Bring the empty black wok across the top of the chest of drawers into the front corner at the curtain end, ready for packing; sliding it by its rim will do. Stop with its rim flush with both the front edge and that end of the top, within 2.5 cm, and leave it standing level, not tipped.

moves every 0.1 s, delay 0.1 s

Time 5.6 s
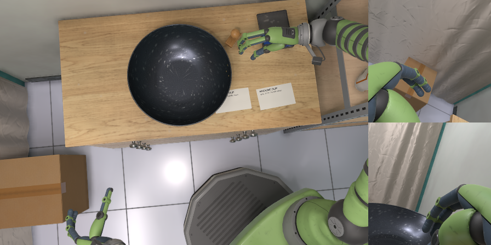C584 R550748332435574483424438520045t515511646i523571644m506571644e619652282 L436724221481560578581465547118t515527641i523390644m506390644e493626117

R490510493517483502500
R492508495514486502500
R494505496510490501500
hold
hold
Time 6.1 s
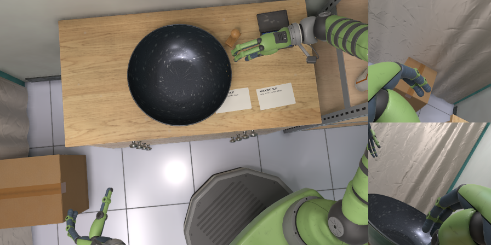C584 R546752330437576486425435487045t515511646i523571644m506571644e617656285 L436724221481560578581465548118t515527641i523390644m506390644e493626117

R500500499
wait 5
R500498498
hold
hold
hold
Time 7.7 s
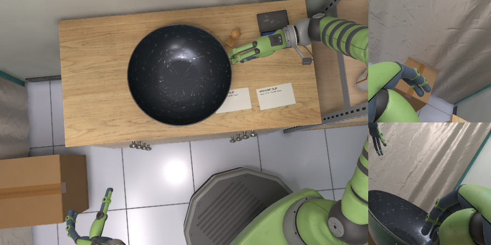C584 R543756329437577486425436484033t515517647i523566644m506566644e615657287 L437724221481560578581465548118t515527641i523390644m506390644e493626117

R478527493t499505500i500495500m500495500
R482521495t500505500i500495500m500495500
R487514496t500505500i500495500m500495500
R493508497t500505500i500495500m500495500
R497503498t500505500i500495500m500495500
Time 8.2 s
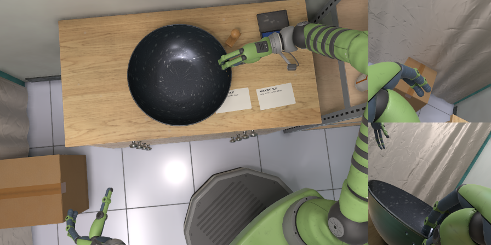C584 R536765327437577486425436484019t515524647i523559644m506558644e611663291 L436724221481560578581465547118t515527641i523390644m506390644e493626117

Rt500504500i500495500m500495500
Rt500504500i500495500m500495500
Rt500499500i500495500m500495500
Ri500495500m500495500
Ri500495500m500494500
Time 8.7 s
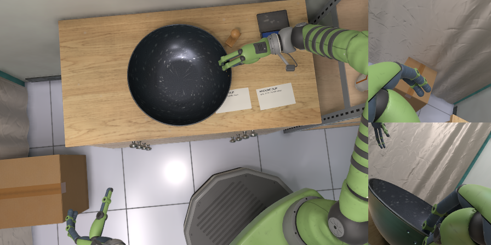C584 R535766327437577486425436484007t515528647i523550644m506550644e611664292 L437724221481560578581465547118t515527641i523390644m506390644e493626117

R500499499t500502500i500499499m500499499
R496498498t501508500i499497498m500499498
R491498497t501514500i498495497m500498498
R479497495t501514499i498493497m500496498
R467497493m500496498
R455498490i499493497e477501500
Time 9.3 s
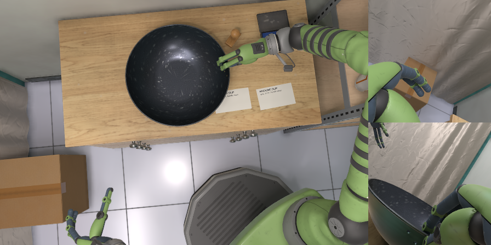C584 R533766327437576486425436484001t515532647i523548643m506549644e610664292 L437724221481560578581465547118t515527641i523390644m506390644e493626117

R447498488
R442499487
R441498487
R440499487
R440499486
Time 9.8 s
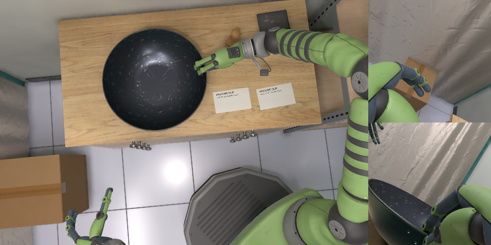C584 R513765323437576486425435484001t515532647i523548643m506548643e601665292 L436724221480560578581465548118t515527641i523390644m506390644e493626117

R441499487
R441498486
R442498487
R442498487
R448499488
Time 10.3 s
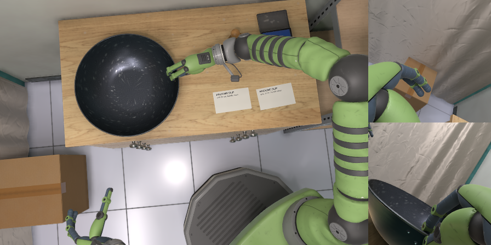C584 R490765318437576486425435484001t515532647i523548643m506548643e591668292 L436724221480560578581465548118t515527641i523390644m506390644e493626117

R456499490
R468500492501500500500
R479501495
R488501497
hold
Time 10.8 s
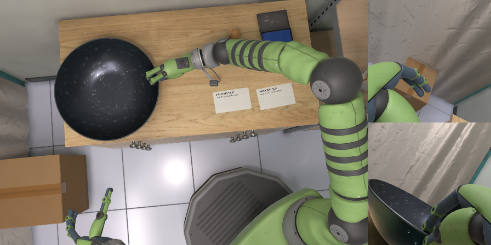C584 R476766315437576486425435484001t515532647i523548643m506548643e582672292 L436724221481560578581465548118t515527641i523390644m506390644e493626117

hold
hold
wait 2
R501498499t500508499i499495498m500497499
Rt500503500i500498500m500499500
R502497499t500499500i500501500m500501500
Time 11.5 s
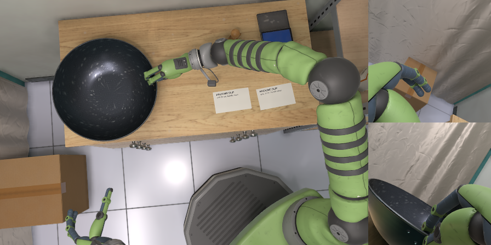C584 R474766315437576487426435484001t515532647i523548643m506548644e581672292 L436724221481560578581465548118t515527641i523390644m506390644e493626117

R502496499t500499500
R506492500t500499500i500502499m500502499e500493496
R510485501t500498500i500502499m500503499
R518470503t500495500i500507500m500508500
R524456505t500487500i500513501m500513501
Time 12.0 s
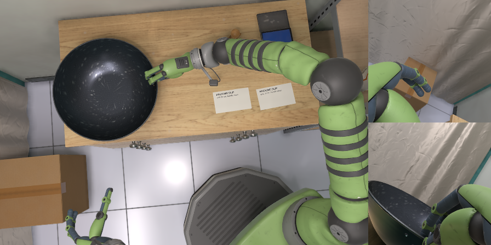C584 R476763316437576487425436484008t515528647i523551643m506552643e582670291 L436724221481560578581465547118t515527641i523390644m506390644e493626117

R526444505t500483500i500517501m500516501
R524439504t500481499i500518500m500516500
R517445502t500482498i500518500m500517500
R511457501t500482497i500517500m500518500
R506474500t500482497i500517500m500518500
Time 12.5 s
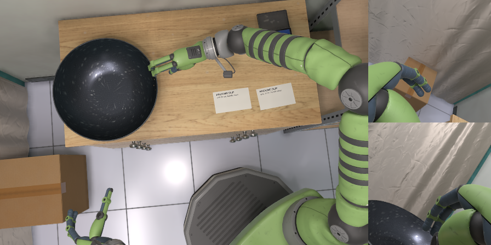C584 R485743317437576487425436484058t515504646i524577644m507576644e591657285 L436724221481560578581465547118t515527641i523390644m506390644e493626117

R503486500t500484500i500517500m500518500
Rt501490501i500518500m500518500
Rt501484497i500518500m500517500 L501499499
Rt500485495i500514500m500514500
hold
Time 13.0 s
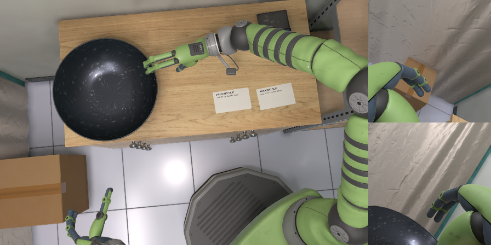C584 R486739317437577487425436484104t515484645i524603644m507603644e593654282 L436724221481560578581465547118t515527641i523390644m506390644e493626117

hold
hold
hold
hold
hold
